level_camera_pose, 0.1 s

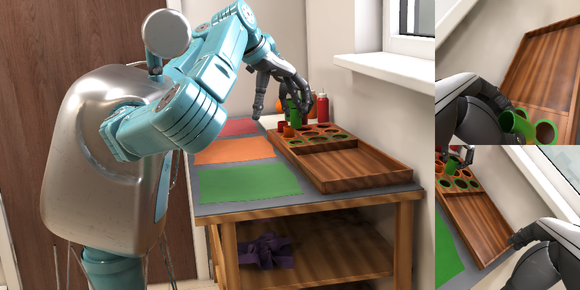R 115 224 1010, 0 100 0, 88 0 47, 96, tips 15 -12 123, 21 106 124, 4 106 125. L 205 318 1377, 0 100 0, -88 0 47, 26, tips 15 -25 124, 22 -66 125, 4 -66 125. Base. Camera 442, -2 28 96, 100 9 0
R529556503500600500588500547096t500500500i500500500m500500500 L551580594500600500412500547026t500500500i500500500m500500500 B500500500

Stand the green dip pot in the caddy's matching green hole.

L551580594500600500412500547012t501485496i499509497m500505498
